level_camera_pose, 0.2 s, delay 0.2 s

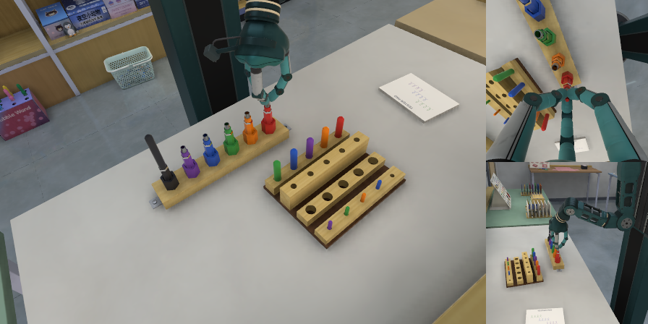R -1 422 522, 0 100 0, 33 0 94, 1, tips 0 -8 151, 7 4 152, -9 5 151. Camera 546, -9 77 64, 99 11 0
R500605381500600500533500594001t500500500i500500500m500500500

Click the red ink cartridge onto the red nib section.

R500605380500600500533500594006t500515491i480490486m520489487
